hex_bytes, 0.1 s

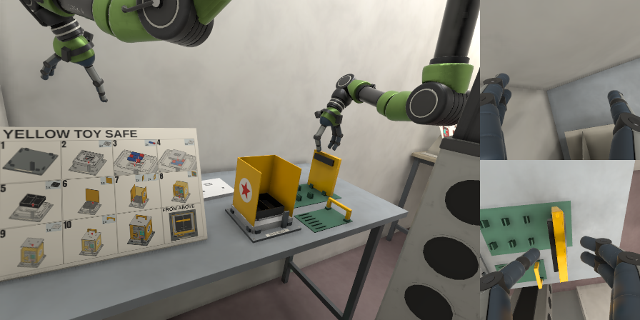R 363 223 920, 7 100 4, 87 -9 48, 54, tips 0 -36 145, 12 35 146, -12 35 146. L -454 71 712, -36 80 47, 93 35 11, 126, tips 0 75 145, 12 -74 147, -12 -74 147. Base. Camera 410, 3 32 95, 99 -11 0

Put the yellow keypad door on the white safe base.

7FD7F38838008008009BA8008328018007C77FE8007C77FE800800800800800800000800800800800800800800800800800800800
